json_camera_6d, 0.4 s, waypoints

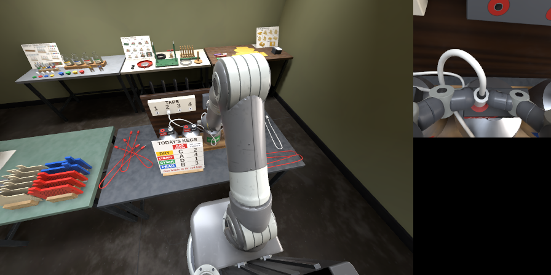R 16 -115 958, -5 -14 99, 99 -16 3, 11, tips 0 -20 158, 30 115 165, 0 15 159, -30 113 167. Base. Camera 1668, 0 -64 -77
{"arm": {"position": [0.016, -0.115, 0.958], "rotation": [-0.153, -0.978, -0.142, 0.987, -0.158, 0.026], "gripper": 0.011, "thumb": [0.000, -0.020, 0.158], "index": [0.030, 0.115, 0.165], "middle": [0.000, 0.015, 0.159], "ring": [-0.030, 0.113, 0.167]}, "base": [0.000, 0.000, 0.000]}

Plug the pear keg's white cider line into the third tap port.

{"arm": {"position": [0.017, -0.127, 0.944], "rotation": [-0.153, -0.978, -0.143, 0.987, -0.158, 0.025], "gripper": 0.000, "thumb": [0.000, -0.004, 0.149], "index": [0.030, 0.102, 0.173], "middle": [0.000, -0.008, 0.146], "ring": [-0.030, 0.099, 0.175]}, "base": [0.000, 0.000, 0.000]}
